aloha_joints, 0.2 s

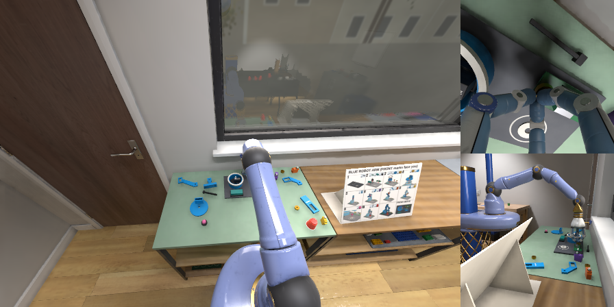R joints -8 63 -18 67 15 48 78, 664 -39 852, 7 -8 -99, 3 -100 9, 1, tips 0 -10 143, 7 4 142, -6 3 142. Torso joints 592. Base. Camera 22 146 1624, 75 -6 -66, -8 -100 0
[-0.135, 1.108, -0.311, 1.172, 0.265, 0.832, 1.366, 0.00, 0.000, -0.010, 0.143, 0.007, 0.004, 0.142, -0.006, 0.003, 0.142, 0.592, 0.000, 0.000, 0.000]

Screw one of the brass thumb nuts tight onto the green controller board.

[-0.115, 1.153, -0.307, 1.079, 0.271, 0.935, 1.387, 0.00, 0.000, -0.008, 0.142, 0.002, 0.002, 0.140, -0.002, 0.001, 0.140, 0.592, 0.000, 0.000, 0.000]
